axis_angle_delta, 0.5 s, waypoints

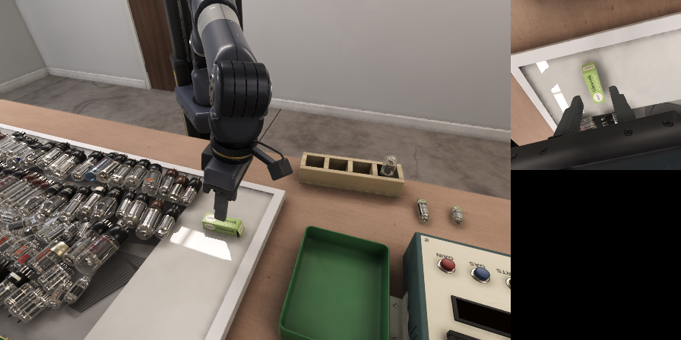R 648 -196 99, -12 -13 -98, 72 -70 1, 42. Camera 998 -306 468, -70 34 -63, 46 89 -3

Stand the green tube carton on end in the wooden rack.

position: 0.6 0.8 -1.4; rotation: -0.70 0.71 -0.08 7.4; gripper: 3.6
